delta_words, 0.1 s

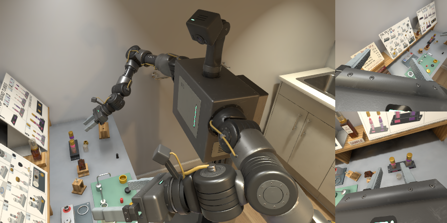R -414 794 1045, -76 58 -30, -36 0 93, 50. L -88 420 314, -88 42 23, 40 36 85, 110. Base. Camera 978, 2 55 84, 100 -3 0

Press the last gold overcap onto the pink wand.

done
